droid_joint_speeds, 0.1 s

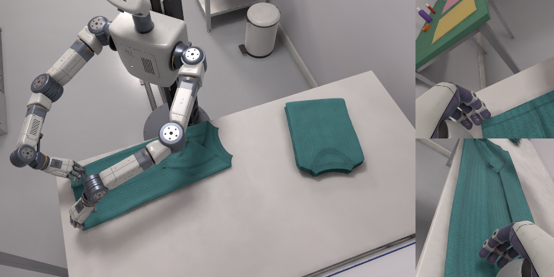R joints 78 18 -70 47 108 -91 -86, 633 -97 55, 0 1 -100, -40 92 1, 42, tips 15 19 124, 21 75 125, 4 75 125, -13 76 122, -28 78 110. L joints 84 15 -85 49 82 -51 3, 761 63 59, 1 0 -100, -85 52 -1, 42, tips 15 -18 124, 21 -75 125, 4 -75 125, -13 -76 121, -27 -78 109. Torso joints 597. Base. Camera 843 683 1333, -41 -22 -89, -42 91 -4

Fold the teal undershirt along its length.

[-0.07, 0.00, 0.00, -0.01, -0.04, 0.05, -0.05, 0.57, 0.000, 0.000, 0.000, 0.000, 0.000, 0.000, 0.000, 0.000, 0.000, 0.000, 0.000, 0.000, 0.000, 0.000, 0.000, -0.09, -0.12, 0.03, -0.22, 0.00, 0.08, -0.12, 0.57, 0.000, 0.000, 0.000, 0.000, 0.000, 0.000, 0.000, 0.000, 0.000, 0.000, 0.000, 0.000, 0.000, 0.000, 0.000, 0.001, 0.000, 0.000, 0.00]
